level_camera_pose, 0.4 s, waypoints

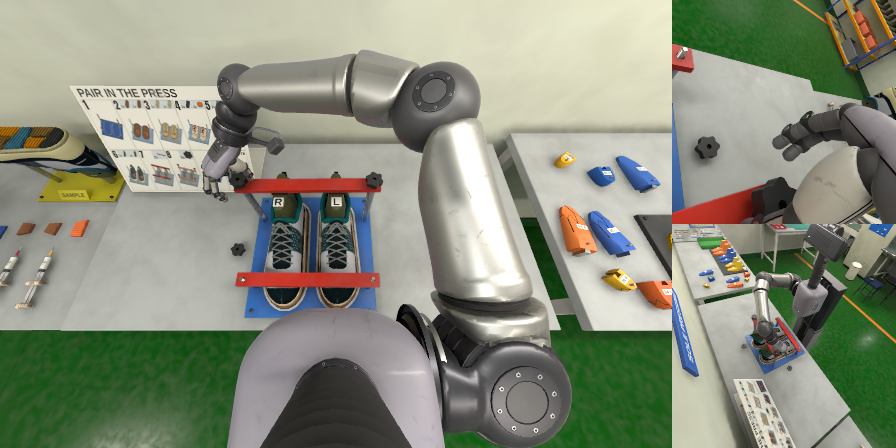R -220 416 271, 0 100 0, -79 0 -62, 55, tips 8 2 104, 19 71 106, 5 70 105, -9 34 56. Base. Head 0 66. Camera 1441, 0 91 41, 100 0 0
R445604318500600500421500438055t500500500i500500500m500500500r500500500 B500500500 E500500

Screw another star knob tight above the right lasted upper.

R446604322500600500419500442051t505505501i499501500
